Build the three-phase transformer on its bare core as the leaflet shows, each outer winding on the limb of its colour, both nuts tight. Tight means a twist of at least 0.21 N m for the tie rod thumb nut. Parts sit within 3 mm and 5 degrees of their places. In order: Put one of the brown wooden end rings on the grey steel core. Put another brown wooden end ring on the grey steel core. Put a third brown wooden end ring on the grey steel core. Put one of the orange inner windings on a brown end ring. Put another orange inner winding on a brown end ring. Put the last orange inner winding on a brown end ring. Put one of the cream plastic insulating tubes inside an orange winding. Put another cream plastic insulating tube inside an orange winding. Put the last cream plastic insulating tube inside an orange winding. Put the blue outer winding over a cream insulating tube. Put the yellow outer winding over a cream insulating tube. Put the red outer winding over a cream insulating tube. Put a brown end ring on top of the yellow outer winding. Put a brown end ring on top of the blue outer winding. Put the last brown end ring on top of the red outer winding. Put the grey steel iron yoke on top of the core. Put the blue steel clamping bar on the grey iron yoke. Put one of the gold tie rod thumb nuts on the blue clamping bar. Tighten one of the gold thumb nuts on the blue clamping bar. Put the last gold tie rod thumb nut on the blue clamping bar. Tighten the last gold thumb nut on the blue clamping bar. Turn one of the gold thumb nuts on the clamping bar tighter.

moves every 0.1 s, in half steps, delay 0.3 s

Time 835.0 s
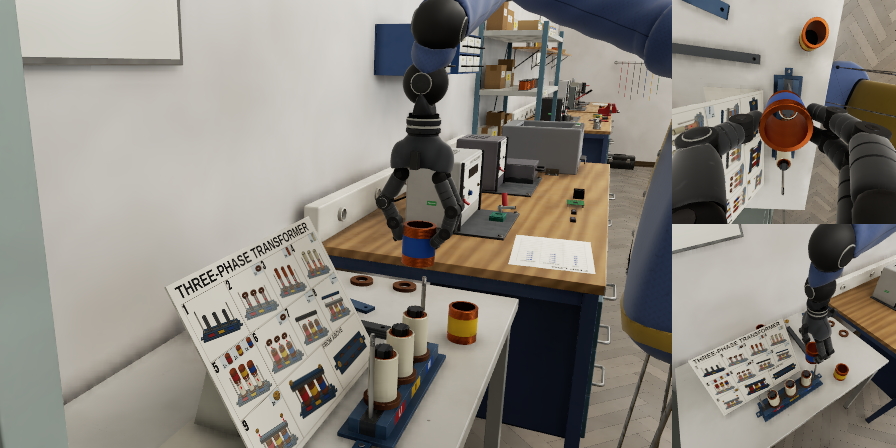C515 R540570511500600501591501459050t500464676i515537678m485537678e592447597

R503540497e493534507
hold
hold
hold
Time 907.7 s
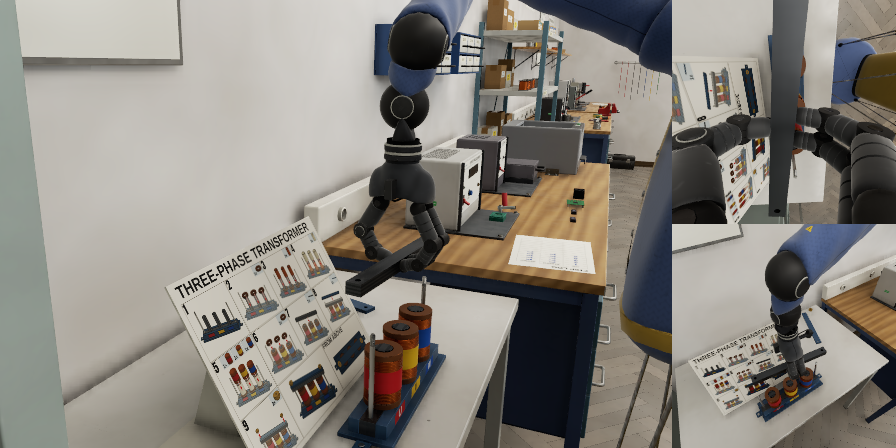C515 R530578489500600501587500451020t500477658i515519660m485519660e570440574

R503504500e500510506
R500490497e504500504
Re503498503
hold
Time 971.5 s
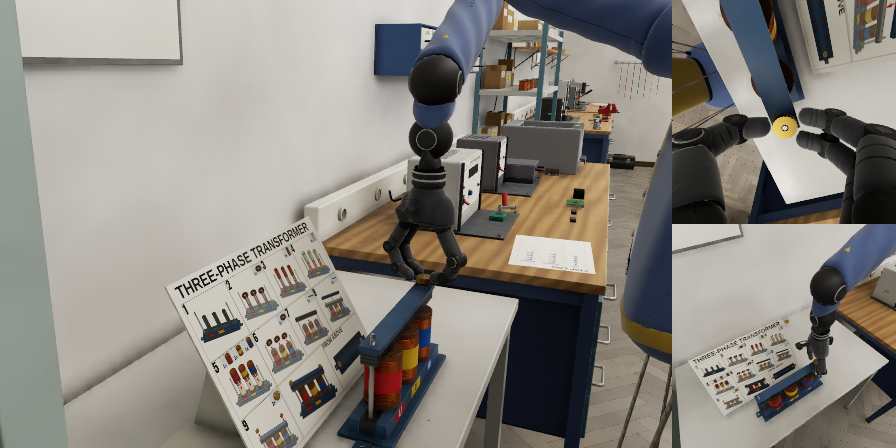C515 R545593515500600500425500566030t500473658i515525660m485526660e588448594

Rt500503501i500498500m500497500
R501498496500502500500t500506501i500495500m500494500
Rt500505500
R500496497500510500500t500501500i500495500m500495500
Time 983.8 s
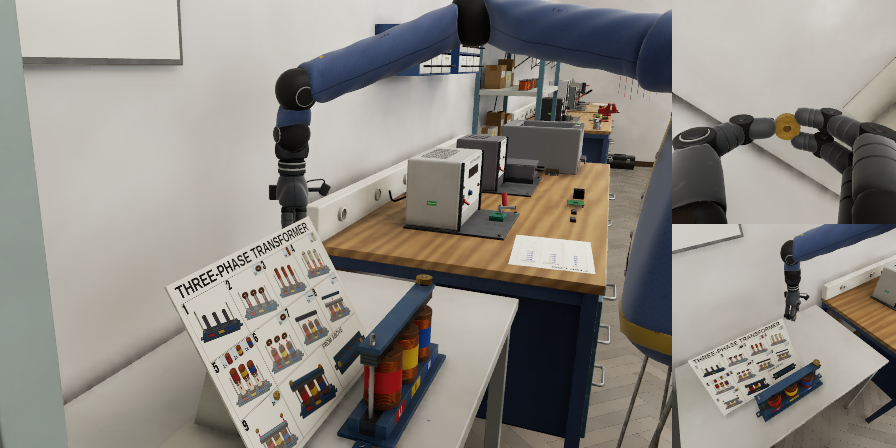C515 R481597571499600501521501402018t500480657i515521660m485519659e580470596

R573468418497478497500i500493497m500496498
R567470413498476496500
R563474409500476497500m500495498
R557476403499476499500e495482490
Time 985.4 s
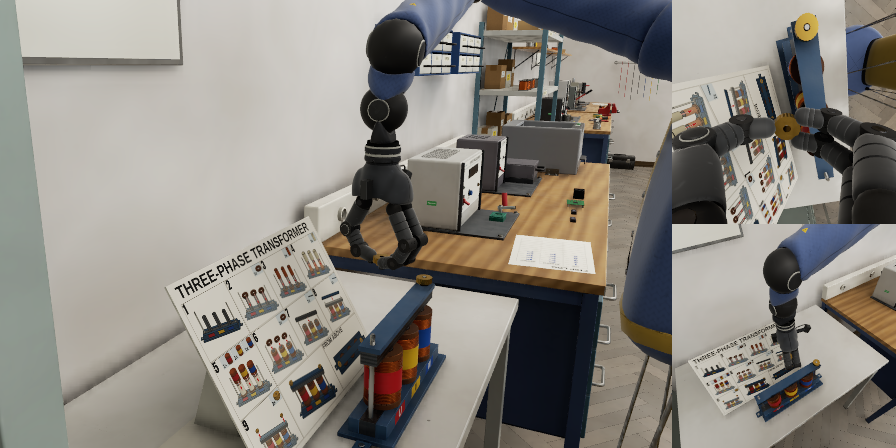C515 R522579495500600501577500436018t500480657i515521659m485519659e571449580

R481508389500480500500
R477516394499482501500e442518418
R478526405499484501500e448522426
R487538440e462530453
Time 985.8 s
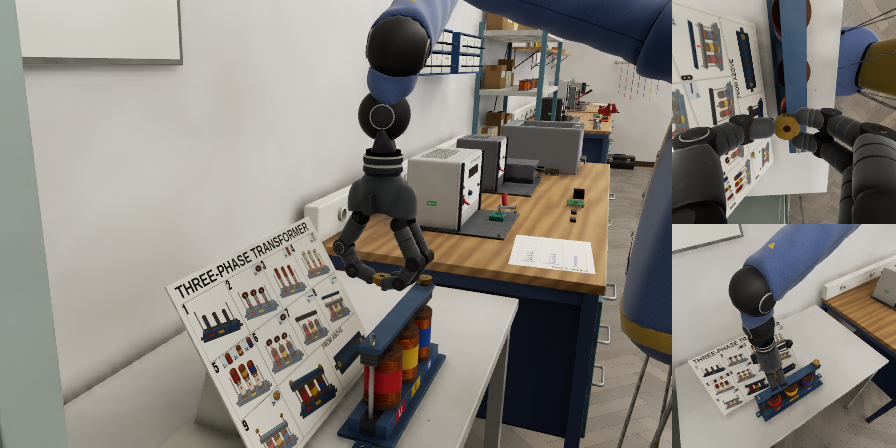C515 R520580472500600501586500449018t500480657i515521659m485519659e557450563

R497542479500496500500
R501528499
R501508501
R503498500499500501500
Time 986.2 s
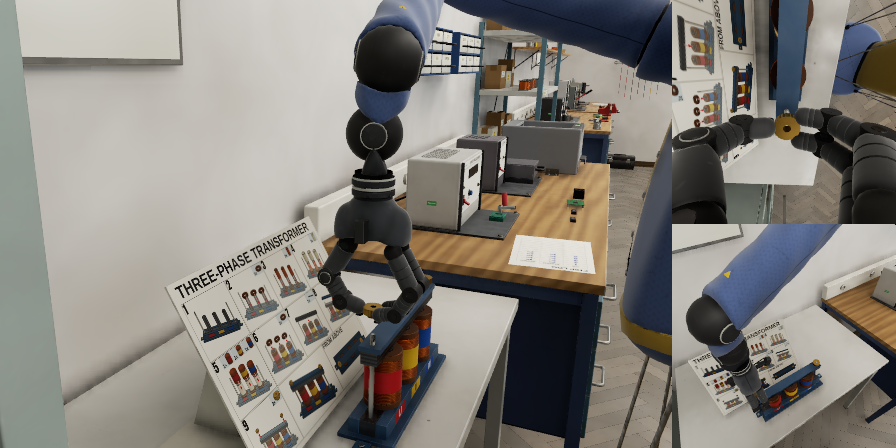C515 R516585454500600501591500459018t500480657i515521659m485519659e545454547

hold
hold
R500504497
R500508497
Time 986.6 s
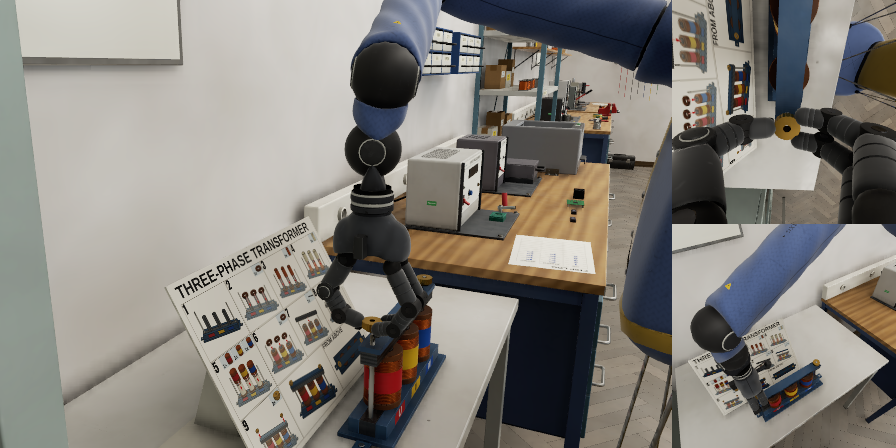C515 R516589454500600500591500459018t500480657i515521659m485519659e544457546

R500508497
R500506497
R501508499
R501498499
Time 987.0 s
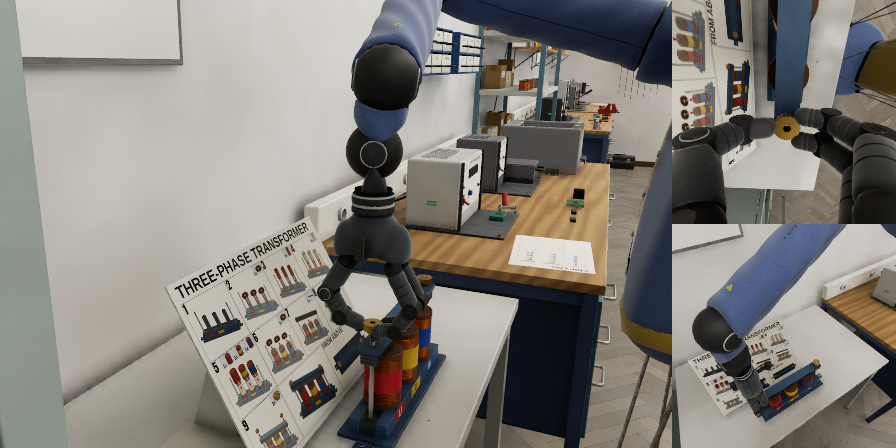C515 R516590453500600500591500459018t500480657i515521659m485519659e544457547

hold
hold
Rm500494497
hold
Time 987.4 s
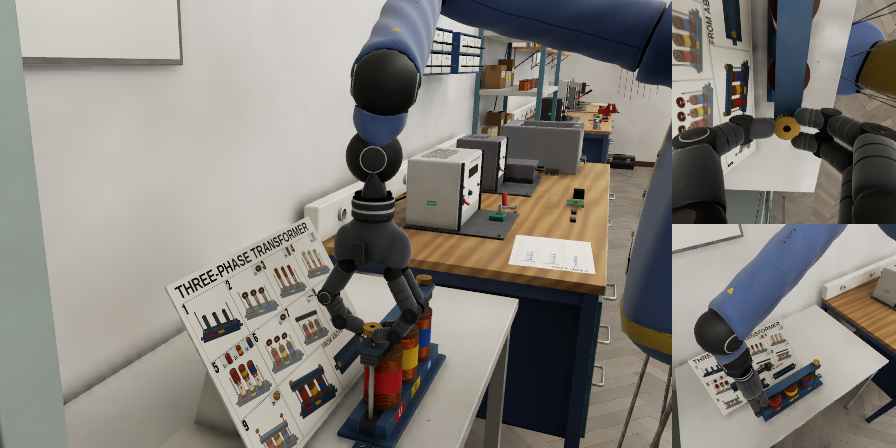C515 R516592454500600500591500459018t500480657i515521659m485519659e544458547

hold
hold
R500494497
R500492497
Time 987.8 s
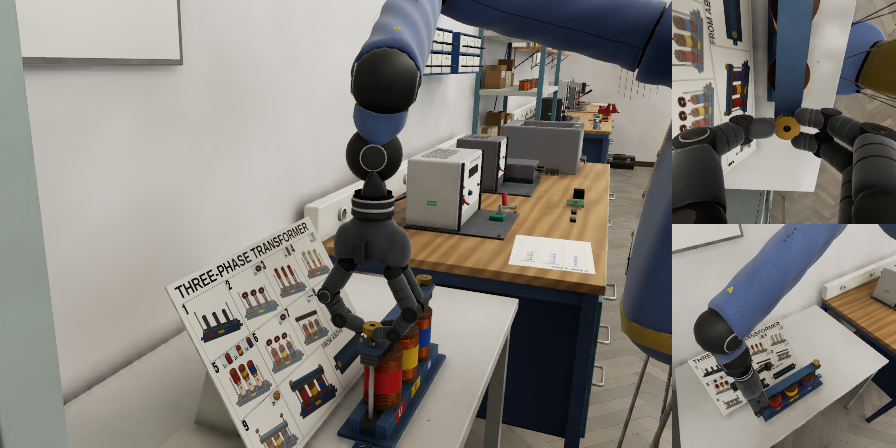C515 R516591454500600500591500459018t500480657i515521659m485519659e544458547

hold
hold
R503500497
R501504499
R500508497
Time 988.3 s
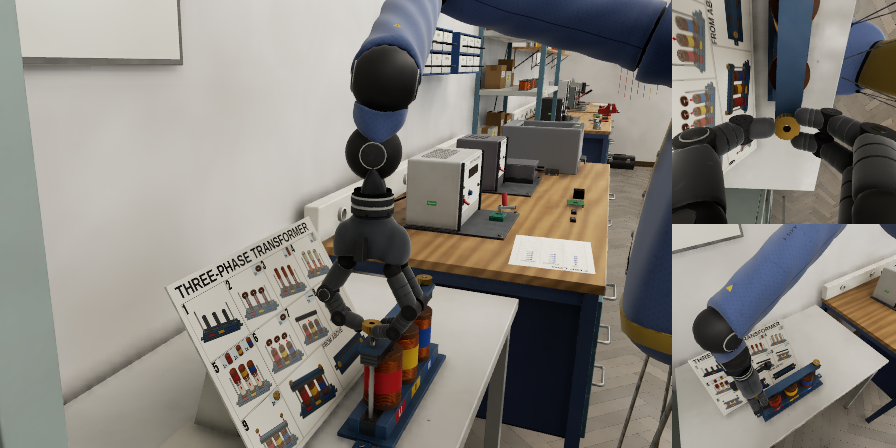C515 R516590454500600500591500459018t500479657i515521659m485519659e544458547

R500508497
R501498499
R500494497
hold
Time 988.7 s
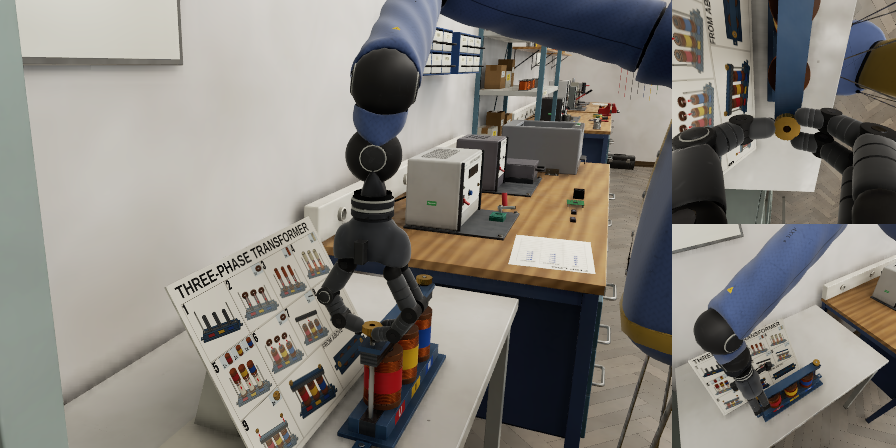C515 R516591454500600500591500459018t500479657i515521659m485519658e544458547

hold
hold
hold
hold
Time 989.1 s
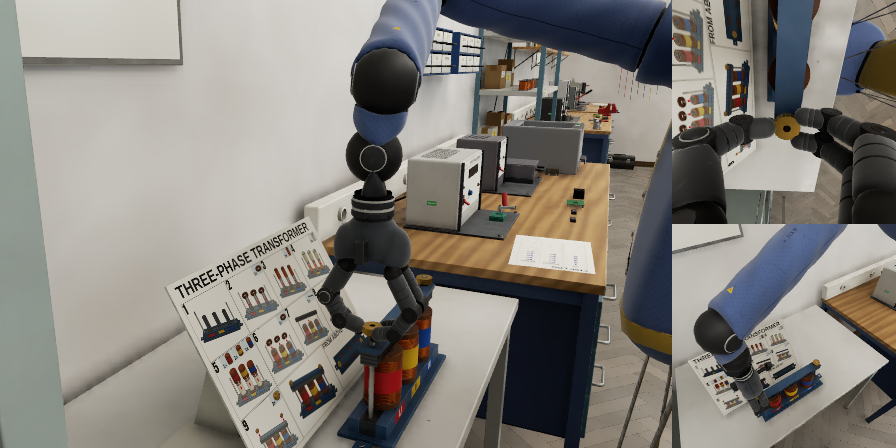C515 R516591454500600500591500459018t500479658i515521659m485519658e544458547

R500494497
R500492497
R501492499
R503496500
R503502500
R501506499
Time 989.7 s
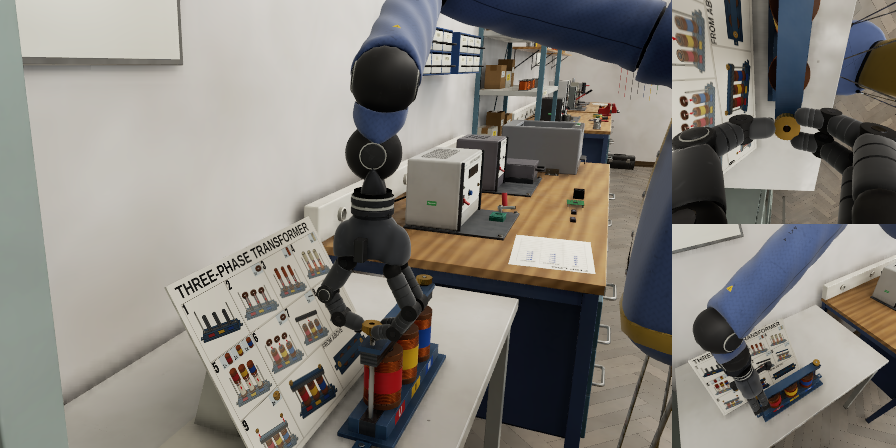C515 R516590454500600500591500459018t500479658i515521659m485519658e544458547

R500508497
R500508497
R501498499
R501492499
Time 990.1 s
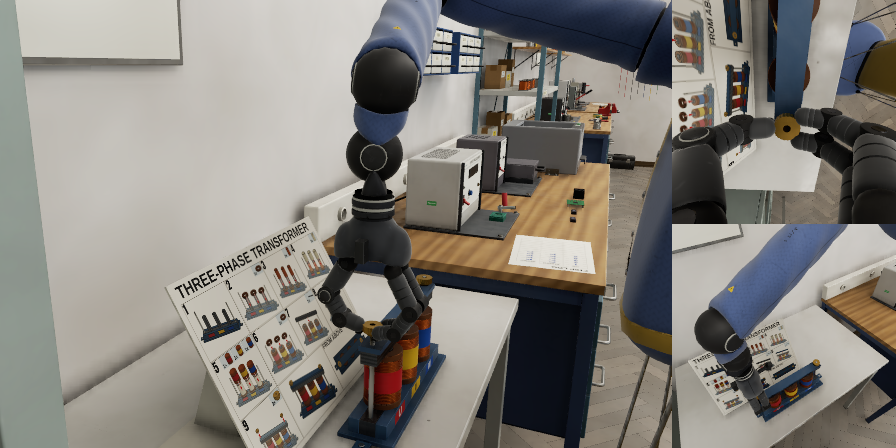C515 R516591454500600500591500459018t500479657i515521659m485519658e544458547

hold
hold
hold
hold
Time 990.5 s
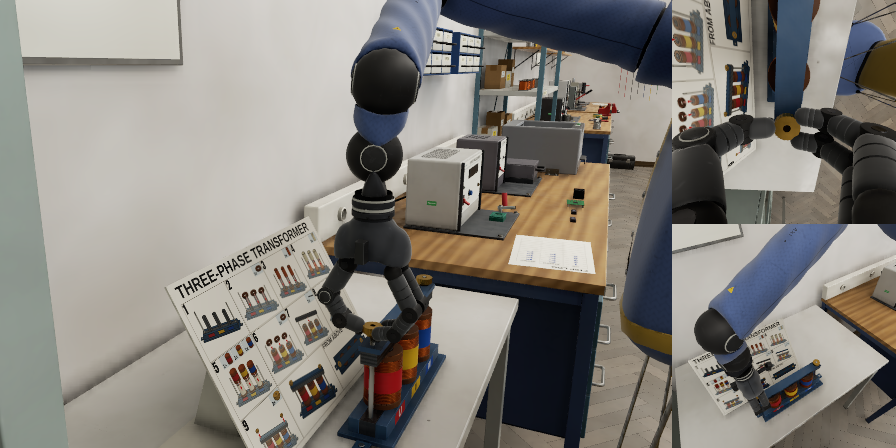C515 R516591454500600500591500459018t500479658i515521659m485519658e544459547

hold
R500496497t500504499i500494497m500497498
R500492497m500497499
Rt500504499i500495498
hold
R501500496
R501504496
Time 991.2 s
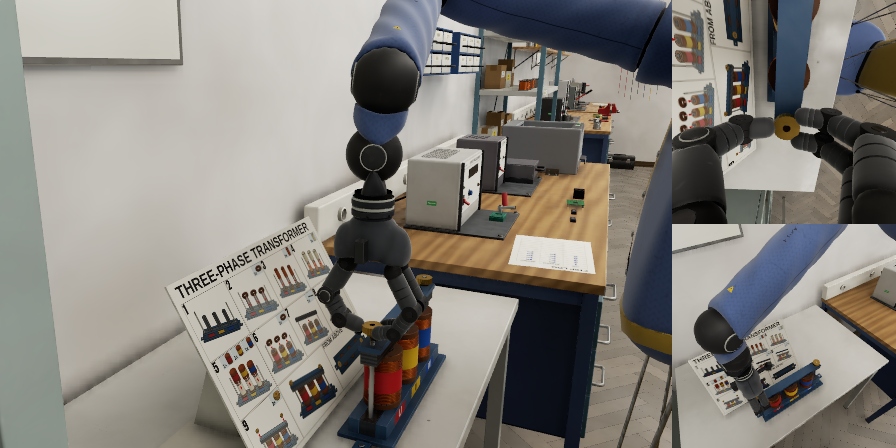C515 R516591454500600500591500459018t500479658i515521659m485519658e544458547

R500508497
R500508497
R500508497t500505497i500494497
R501508499t500506497m500496498
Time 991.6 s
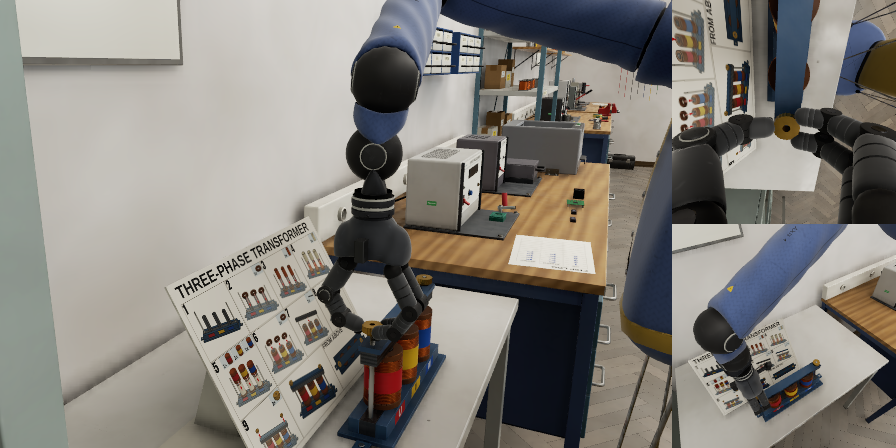C515 R516591454500600500591500459019t500479659i515521659m485519658e544459547

R500498497t500507496i500493497m500495498
R500494497
hold
hold
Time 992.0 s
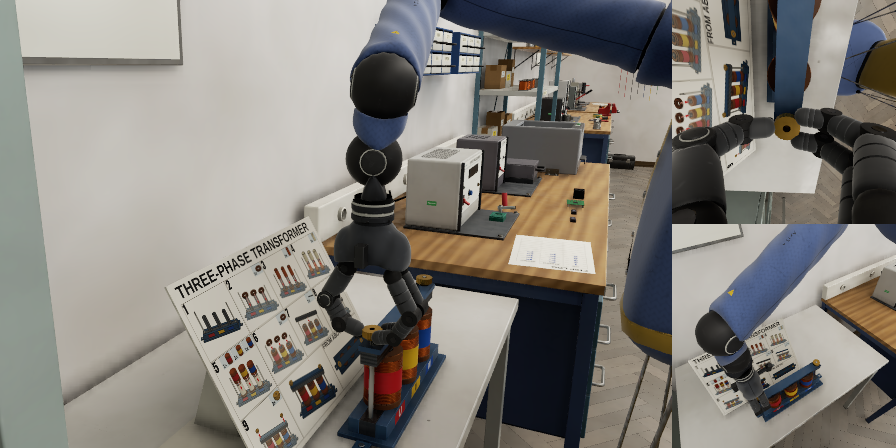C515 R516593454500600500591500459018t500479658i515521659m485519658e543460547

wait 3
R500494497
R500492497
R500488497
R501488499
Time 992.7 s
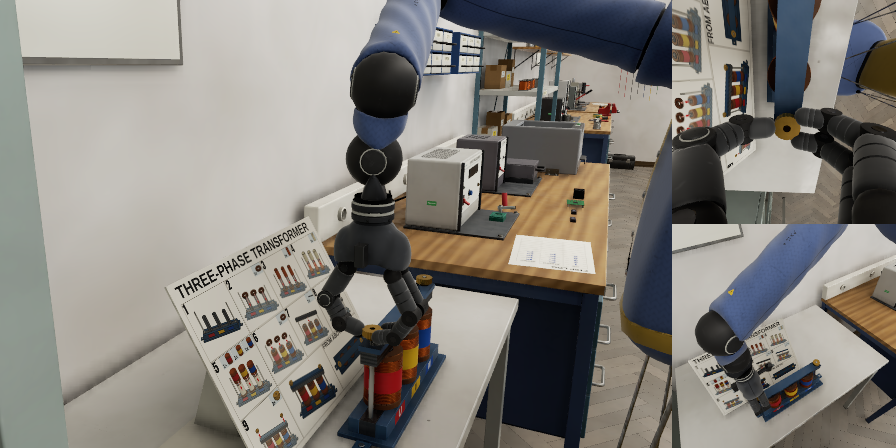C515 R516592454500600500591500459018t500479658i515521659m485519658e543460547

R501490499
R500494500
R499500499
R499504499
